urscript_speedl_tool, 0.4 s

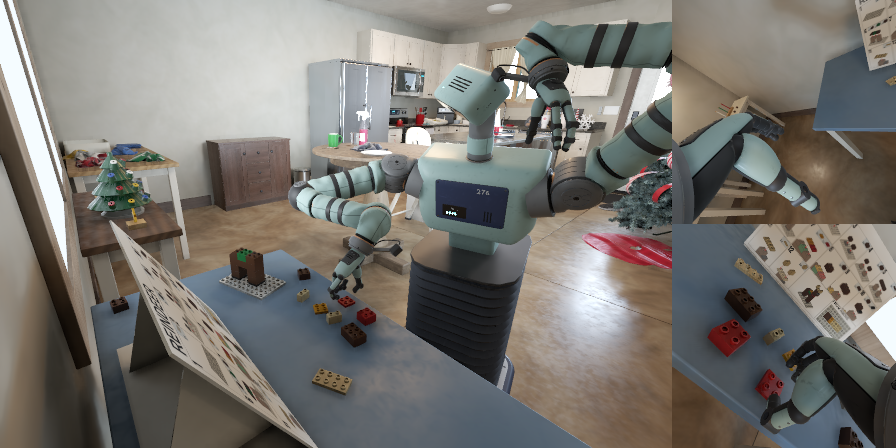R 27 434 669, -1 100 0, -81 -1 -59, 27, tips 13 12 91, 14 67 91, 5 37 62. L 393 58 616, 0 100 0, 2 0 100, 81, tips 13 10 103, 18 -89 104, 3 -90 105. Base. Camera 1194, 0 34 94, 100 0 0

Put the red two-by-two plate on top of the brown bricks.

speedl(in_tool([-0.002, -0.002, 0.051, 0.00, 0.00, 0.00]), a=5) # right
rq_move(170) # right
set_thumb([0.000, 0.000, 0.000]) # right
set_index([0.000, 0.000, 0.000]) # right
set_middle([0.000, 0.000, 0.000]) # right
speedl(in_tool([0.000, 0.000, 0.000, 0.00, 0.00, 0.00]), a=5) # left
rq_move(0) # left
set_thumb([0.000, 0.000, 0.000]) # left
set_index([0.000, 0.000, 0.000]) # left
set_middle([0.000, 0.000, 0.000]) # left
set_base([0.000, 0.000, 0.000])
